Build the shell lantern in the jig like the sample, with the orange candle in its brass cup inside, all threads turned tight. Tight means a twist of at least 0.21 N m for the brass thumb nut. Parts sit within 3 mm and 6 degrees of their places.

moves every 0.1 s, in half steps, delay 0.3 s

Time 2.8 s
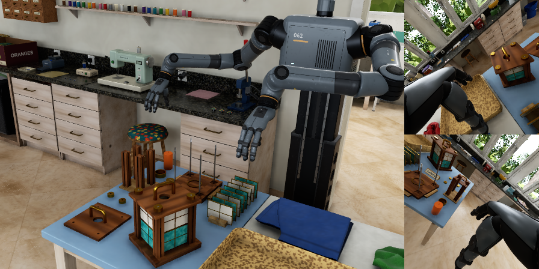C522 R453645702501600500447500415096t517487622i529606623m506607625r482607621e551589729 L542622531500600500553500585096t517513622i529394623m506393625r482393621e645567542

R500542500e500542500 L500544500e500544500
R500540500e500542500 L500540500e500542500
R502542499e502542499 L500540500e500542500
R502538499e500540500 L500538500e500540500
R500538500e500538500 L500538500e500540500
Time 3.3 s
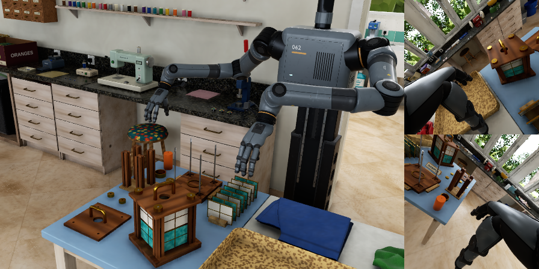C522 R453658702501600500447500415096t517487622i529606623m506607625r482607621e550601728 L542635531500600500553500585096t517513622i529394623m506393625r482393621e645579542

R501534502e501538502 L500536500e500538500
R501526502e502534504 L500526500e501534497
hold
L502500499
hold
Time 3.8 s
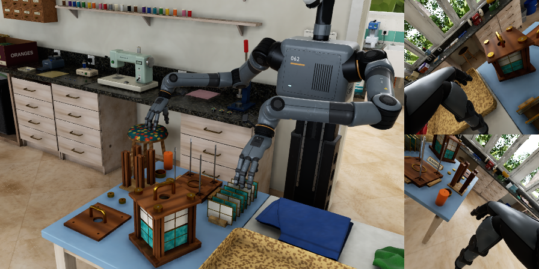C522 R453669702501600500447500415096t517487622i529606623m506607625r482607621e550612728 L542646531500600500553500585096t517513622i529394623m506393625r482393621e645591542

hold
hold
R499502498 L500502500
R499508498e500510500 L500508500e500508500
R500520500e500522500 L501522502e500522500
R501534502e500534500 L500536500e500534500
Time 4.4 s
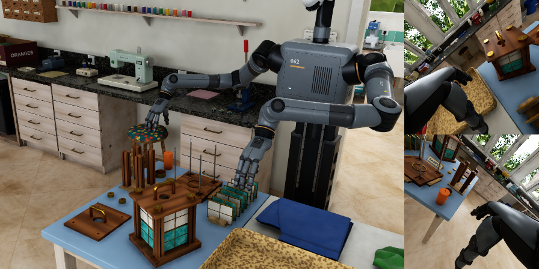C522 R453669702501600500447500415096t517487622i529606623m506607625r482607621e550614729 L542646531500600500553500585096t517513622i529394623m506393625r482393621e645593542

R500546500e501542497 L500546500e500542500
R500552500e501546497 L500552500e501546502
R500546500e500542500 L500546500e500544500
R502542499e500542500 L500542500e500542500
R502538499e500540500 L500538500e500540500
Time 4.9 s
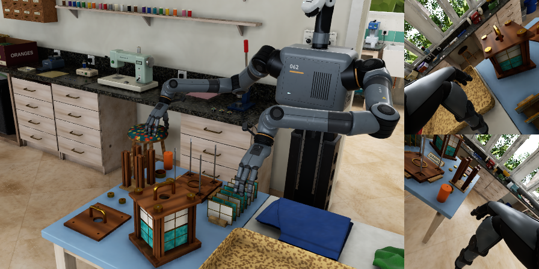C522 R453677702501600500447500415096t517487622i529606623m506607625r482607621e550621728 L542654531500600500553500585096t517513622i529394623m506393625r482393621e645600542

R500538500e500540500 L500538500e500540500
R500538500e500540500 L500538500e500540500
R500540500e500540500 L500540500e500540500
R500538500e500538500 L501540502e500538500
R500536500e500538500 L501536502e500538500
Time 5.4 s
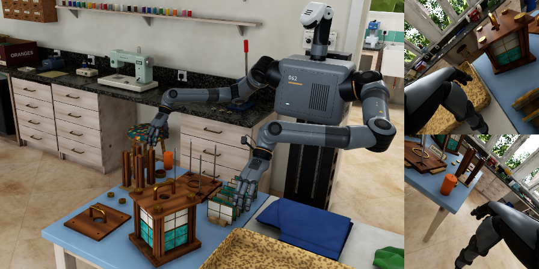C522 R453689702501600500447500415096t517487622i529606623m506607625r482607621e550633728 L542666531500600500553500585096t517513622i529394623m506393625r482393621e645611542

R500528500e502536504 L500526500e501534497
R500514500e502522504 L502514499e501522497
hold
hold
hold
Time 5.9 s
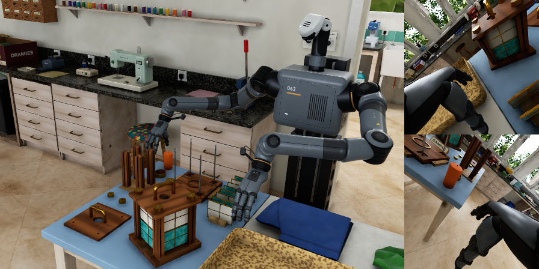C522 R453699702501600500447500415096t517487622i529606623m506607625r482607621e550643729 L542676531500600500553500585096t517513622i529394623m506393625r482393621e645622542

hold
hold
hold
Rr501487501 L500500500
Rr503461495
Rr505439469
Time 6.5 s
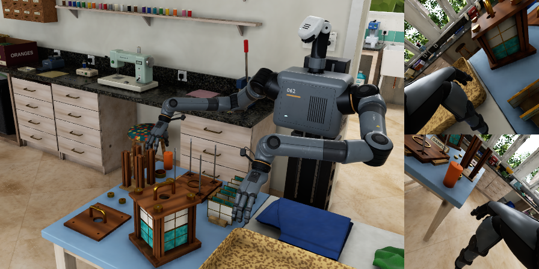C522 R453699702501600500447500415096t517487622i529606623m506607625r482607621e550644729 L542676531500600500553500585096t517513622i529394623m506393625r482393621e646623542

Rr504447452
Rr501473452
hold
Rr500500490
Rt500501500i500499500m500499500r500500497
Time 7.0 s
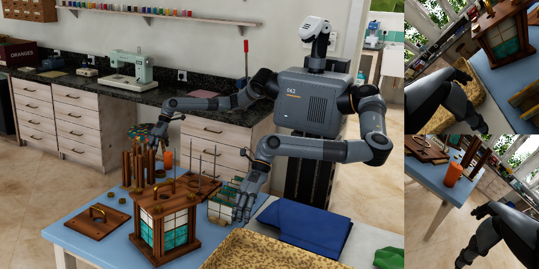C522 R453699702501600500447500415096t517487622i529606623m506607625r487542585e550644729 L542676531500600500553500585096t517513622i529394623m506393625r482393621e645623542

R500488500t500506502i499494501m500493500
R500472500t500512502i499489501m500488500
R504446498t500514502i499486501m500488500
R506420495500498500500t500511500i499488500m500488500
R517412479500490500500t500509499i500495500m500490500
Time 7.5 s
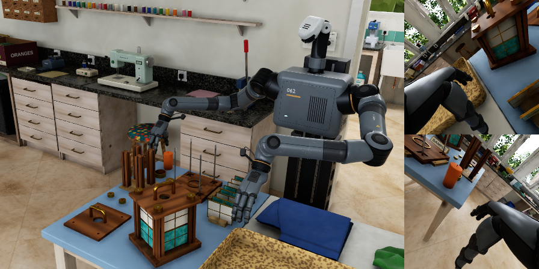C522 R453698702501600500447500415096t517490623i529602624m506603625r487540567e550644729 L542676531500600500553500585096t517513622i529394623m506393625r482393621e645623542

R530416460500482500500t500502499i500496500m500495500
R545438444500476500500t500504500i500497500m500496500
R556462430497470499500t500505500i500496500
R560482420497464499500t500501500i500499500m500499500
R557494413497462499500t500501500
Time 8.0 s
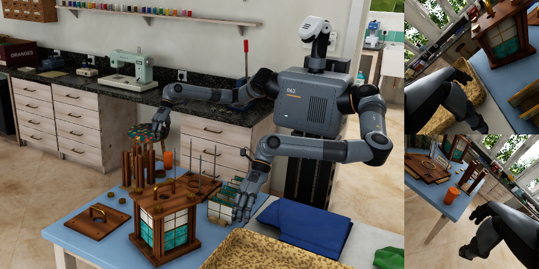C522 R458677696500600501455500411067t517505623i527588625m506588625r487540567e552638733 L542676531500600500553500585096t517513622i529394623m506393625r482393621e645623542

R543500406497460499500
R523500402497456499500
R501500401497456499500
R479502402499458498500
R464508406500460500500e401486446
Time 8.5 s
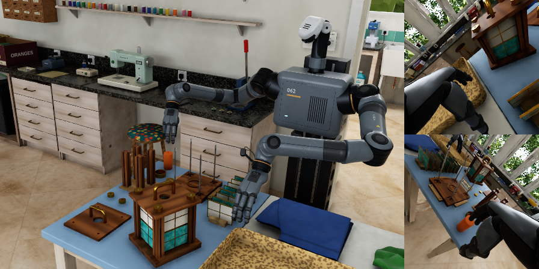C522 R471673672500600499490499401063t517507624i527586625m506587625r487540567e551639733 L542676531500600500553500585096t517513622i529394623m506393625r482393621e645623542

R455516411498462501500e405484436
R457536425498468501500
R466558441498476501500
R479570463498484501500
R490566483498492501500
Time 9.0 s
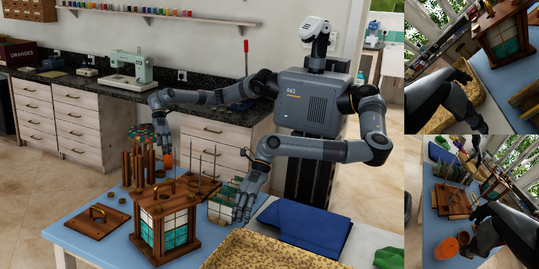C522 R463676646502600498529498404063t517507624i527586625m506587625r487540567e527636720 L542676531500600500553500585096t517513622i529394623m506393625r482393621e645623542

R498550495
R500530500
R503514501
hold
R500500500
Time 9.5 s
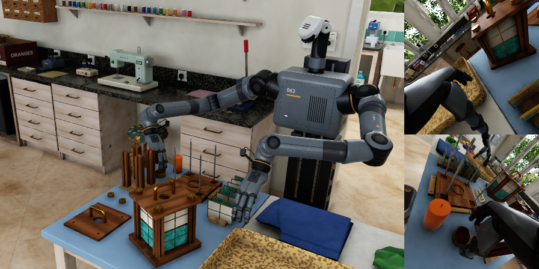C522 R459692638502600497539497408063t517507624i527586625m506587625r487540567e519640708 L542676531500600500553500585096t517513622i529394623m506393625r482393621e645623542

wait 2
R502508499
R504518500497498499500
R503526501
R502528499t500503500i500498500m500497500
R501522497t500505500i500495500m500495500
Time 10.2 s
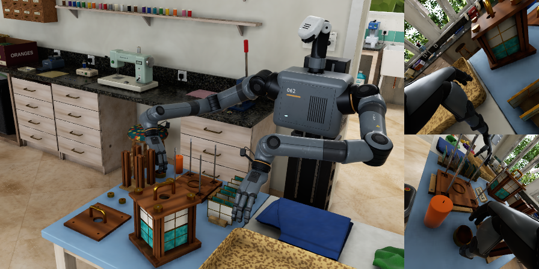C522 R459694638502600497538497408063t517507624i527586625m506587625r487540567e520641708 L542676531500600500553500585096t517513622i529394623m506393625r482393621e645623542

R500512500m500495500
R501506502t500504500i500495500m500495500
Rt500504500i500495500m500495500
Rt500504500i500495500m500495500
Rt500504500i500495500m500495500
